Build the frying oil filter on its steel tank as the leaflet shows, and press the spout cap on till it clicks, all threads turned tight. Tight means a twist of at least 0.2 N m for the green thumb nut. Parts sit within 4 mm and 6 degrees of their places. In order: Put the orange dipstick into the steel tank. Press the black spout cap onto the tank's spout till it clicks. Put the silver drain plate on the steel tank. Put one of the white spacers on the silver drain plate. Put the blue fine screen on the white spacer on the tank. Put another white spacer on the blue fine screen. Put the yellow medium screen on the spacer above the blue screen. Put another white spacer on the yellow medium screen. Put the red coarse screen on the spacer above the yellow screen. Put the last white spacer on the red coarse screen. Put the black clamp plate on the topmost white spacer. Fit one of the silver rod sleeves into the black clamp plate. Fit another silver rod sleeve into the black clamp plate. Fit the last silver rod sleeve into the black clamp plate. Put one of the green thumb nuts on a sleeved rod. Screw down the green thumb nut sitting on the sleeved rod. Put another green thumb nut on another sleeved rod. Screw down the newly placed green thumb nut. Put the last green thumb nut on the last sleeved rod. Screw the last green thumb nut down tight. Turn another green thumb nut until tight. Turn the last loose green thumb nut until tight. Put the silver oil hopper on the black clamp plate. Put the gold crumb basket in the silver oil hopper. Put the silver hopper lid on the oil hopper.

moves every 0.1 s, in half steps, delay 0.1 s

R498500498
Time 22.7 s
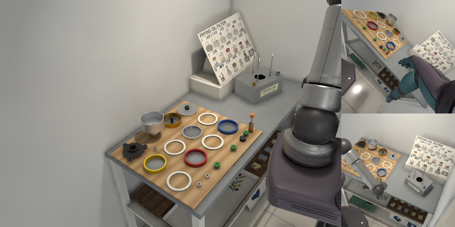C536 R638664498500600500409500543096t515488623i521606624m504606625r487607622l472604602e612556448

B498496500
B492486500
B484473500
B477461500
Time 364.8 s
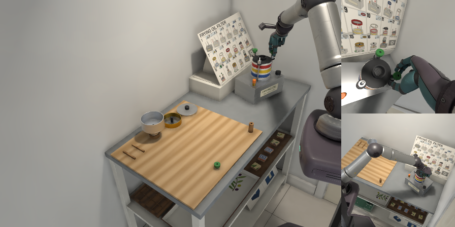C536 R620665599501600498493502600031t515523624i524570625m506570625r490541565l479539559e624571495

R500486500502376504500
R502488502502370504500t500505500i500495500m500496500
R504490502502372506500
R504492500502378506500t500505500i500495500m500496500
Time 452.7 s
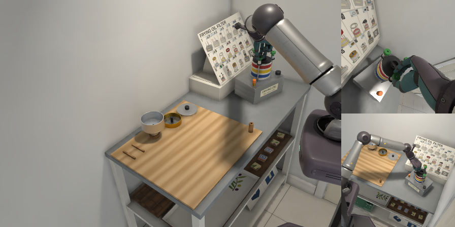C536 R600664588500600500572500570017t516531624i524562626m506563625r490540562l479540556e573581484

R502496496500540500500t500517494i498491497m499491496r500500497l500500498
R502496496500544500500l500500498
R502496496500546500500t503519494i498490497m499489496r500501497l500501498
R504496494500546500500t506524492i498488496m499486494l500501498
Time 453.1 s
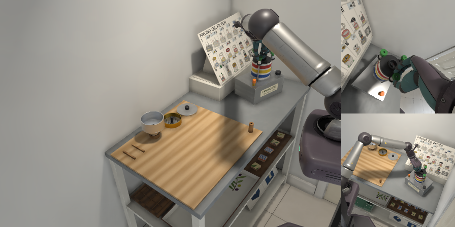C536 R600664588500600500584500555018t512530624i524562625m506564625r490540559l479540553e570586486

R504496494500536500500t508529489i498486495m499483493
R504496494500522500500t509529488m499482492r499501499l500501499
R504496494t510527490m500484493
Rt510525490i496487495r499502499
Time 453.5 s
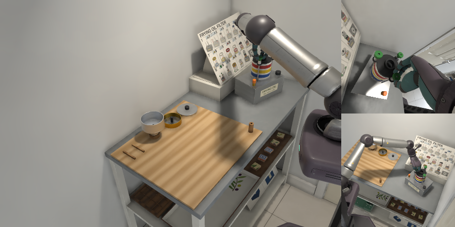C536 R600664588500600500593500535015t510532623i525561625m505564625r490541557l479541551e569591489

Rt510524491m500486494
Rt510522492i496488496
R504496496500508500500t511520493i496489496m500487495
R504496496500532500500m501488495
R504496494498548500500t511519493
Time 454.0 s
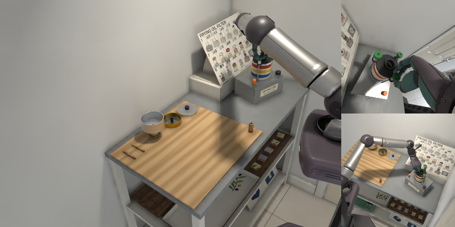C536 R600664588500600500594500534016t511532624i525561625m505564625r490543556l478542551e569592489

R504496494498540500500t512519494i497489496
Ri497490496
Rt514520493m499486494
hold
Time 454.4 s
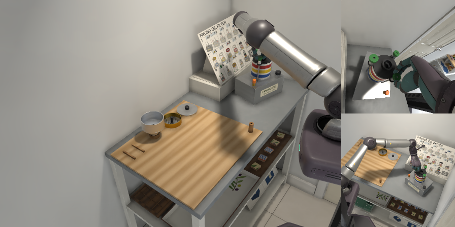C536 R600664588500600500599500514016t510531624i525560625m507565626r490543556l478542551e571597493

R503496492500504500500
Rt515522492i496489496m498485493
Rt516523491
Rt514521492i497490496m499486494
Rt507509498i498495499m500494498
R505498492t500499500i500501500m501500500
Rt500497500i500503500m501502500
Rt500495500i500504500m501504500
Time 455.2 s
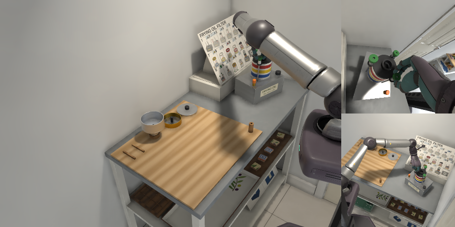C536 R600664588500600500599500513017t510531623i526561625m506566626r490543556l478542551e571597493

Rt502494500i500507499m500506499r500499502l500499502
Rt503495501i498507500m500503500r500498506l500499503
Rt504497501i498504500r500499505l501497504
Rt503499501l501499505
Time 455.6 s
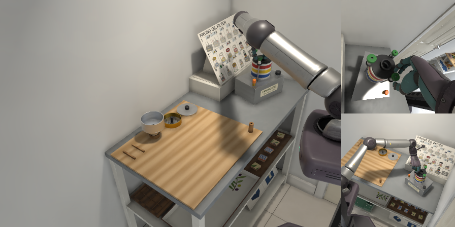C536 R600664587500600500599500512030t512524624i525569625m507571625r490541558l478541553e571597494

Rr500500502
Rt501501500r500500502l500500503
Rr500500502
Rr500500502l500500502
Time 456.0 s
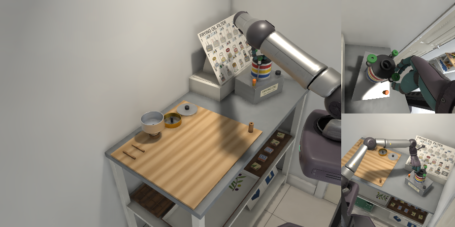C536 R600664588500600500599500512031t515524625i524570625m507570626r490541564l478539559e571597494

Rr500500502
hold
Rr500499501
hold
R502490498t500498500i500501501m500501500r500499501
R502464498500498500500
R504442500500492500500t500499500i500501500
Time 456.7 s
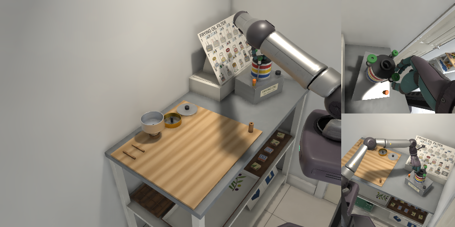C536 R600662588500600500599500512033t515522625i524571626m507571626r490540566l478539560e572597494

R510436503500478500500
R519448507500466500500
R527464512500458500500
R531478516500454500500
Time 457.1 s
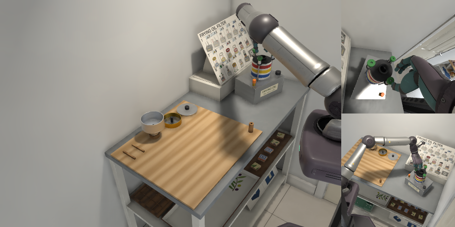C536 R602654589500600500597500525034t515522625i524571625m507571626r490540566l478539560e573591491

R535490517500454500500
R538498519502454500500
R538504519502454500500
R536508519502454500500
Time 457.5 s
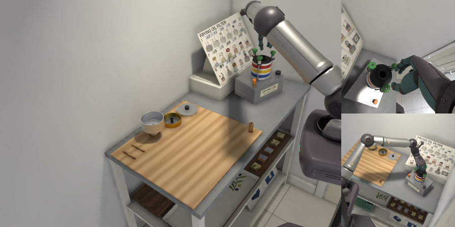C536 R608652592500600500586500551034t515522625i524571625m507571626r490540566l478539560e576584489

R536508519500454500500
R538510519500454500500
R538512519500454500500
R536516519502454502500
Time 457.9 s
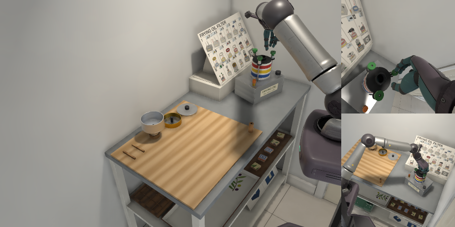C536 R614654596500600499569500573034t515522625i524571625m507571626r490540566l478539560e582579490

R533526517502458502500
R529534516502464502500
R521542508502478500500
R510538503
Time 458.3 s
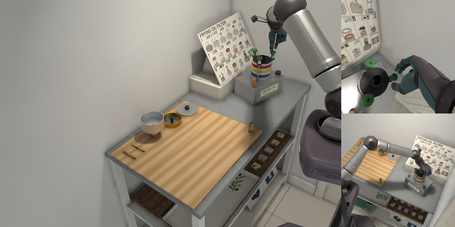C536 R620659600500600500549500587034t515522625i524571625m507571626r490540566l478539560e592576492

R502524498
hold
hold
hold
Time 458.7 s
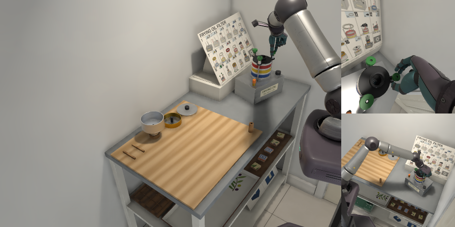C536 R620664600500600500547500588034t515522625i524571625m507571626r490540566l478539560e594577494

R502500496498462500500t500501500i500498500m500499499
R502502496498426500500
R504498498500398502500t500501500i500499500
R504494498502390502500
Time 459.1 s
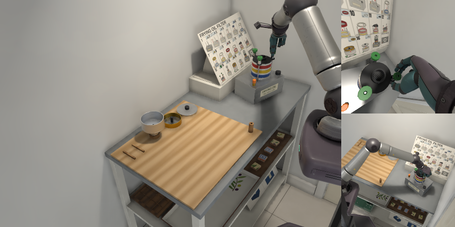C536 R620665600500600498516502599031t515523625i524570625m507570625r490540566l478539560e609572495

R500490500502386502500
R498488500504384502500
R500488500504382504500
R502490498502382504500t500504500i500496500m500497500
